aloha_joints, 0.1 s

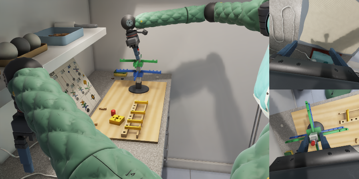R joints 75 77 -80 94 -89 99 -161, 672 -652 231, -26 1 -97, 4 100 0, 36. L joints 69 50 -68 99 78 -98 46, 808 302 244, 0 0 -100, 0 100 0, 110. Torso joints 874. Base. Camera 488 787 642, 13 -91 -40, -99 -14 -2
[1.213, 0.872, -1.182, 1.732, 1.357, -1.709, 0.800, 1.00, 1.311, 1.339, -1.395, 1.634, -1.550, 1.735, -2.807, 0.32, 0.874, 0.000, 0.000, 0.000]

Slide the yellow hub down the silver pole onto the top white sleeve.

[1.213, 0.873, -1.181, 1.732, 1.358, -1.708, 0.800, 1.00, 1.314, 1.338, -1.392, 1.635, -1.549, 1.741, -2.806, 0.32, 0.874, 0.000, 0.000, 0.000]
